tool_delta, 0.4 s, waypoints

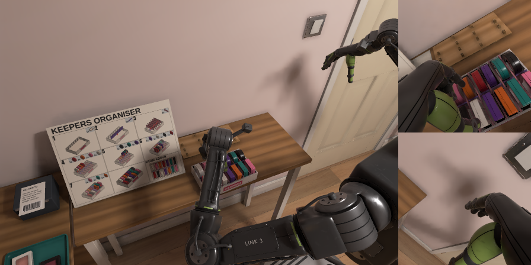R 540 543 909, 0 100 0, -54 0 84, 96, tips 15 -12 123, 21 106 124, 4 106 125, -13 107 122, -28 104 102. L 70 727 611, 23 97 -7, 40 -16 -90, 39, tips 15 -10 124, 15 -84 125, 7 -43 74, -10 -40 66, -21 -39 59. Base. Camera 1621, 0 69 73, 100 1 0

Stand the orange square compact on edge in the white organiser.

R500500500500500500500 L443523481512528505501t500501500i500500500m500500500r500500500l500500500 B500500500
